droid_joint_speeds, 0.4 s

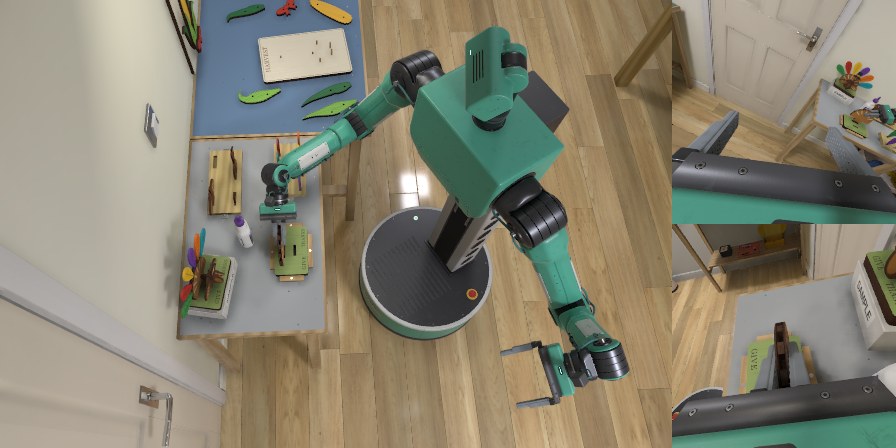R joints 7 22 -8 103 -116 69 -50, 575 -176 112, 40 71 -58, 87 -49 -1, 12. L joints -15 30 76 132 -84 98 -13, 319 521 403, 82 -35 -45, -29 -94 19, 110. Torso joints 791. Base. Camera 776 442 1734, -22 -33 -92, -85 53 1

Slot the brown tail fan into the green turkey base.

[0.00, 0.00, 0.00, 0.00, 0.01, 0.00, -0.01, 1.00, 0.00, 0.00, 0.00, 0.00, 0.00, 0.00, 0.00, 0.00, 0.000, 0.000, 0.000, 0.000]
